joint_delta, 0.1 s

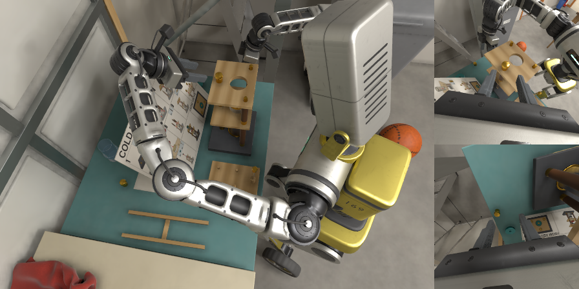R joints 96 64 -89 112 -91 81 -154, 453 -263 159, 24 10 -97, -38 93 0, 52. L joints 111 20 -85 57 -29 95 -67, 459 5 393, -38 -68 -63, -88 48 0, 44. Torso joints 285. Base. Camera 112 405 971, 28 -36 -89, -85 -53 -5

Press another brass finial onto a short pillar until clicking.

R456452482411455453513500 B500500500
